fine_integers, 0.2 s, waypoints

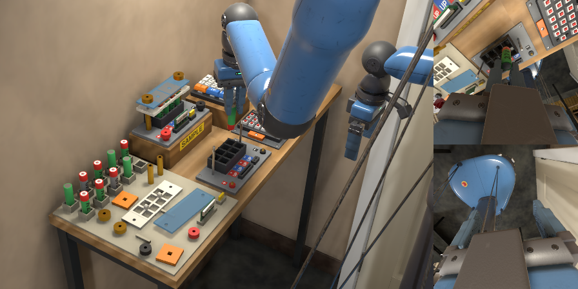R 151 -216 98, 0 0 -100, 0 -100 0, 94. L 432 -95 148, 1 0 -100, -66 -75 -1, 17. Base. Camera -169 864 876, 45 -67 -60, -82 -58 3
15074,-21646,9834,-31415,15,-8,9400,43205,-9519,14766,-29370,11013,-167,1717,0,0,0

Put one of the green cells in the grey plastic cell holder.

15095,-21620,9806,-31416,15,-10,9400,43247,-9547,11678,-29371,11009,-171,1370,-9,1,-1
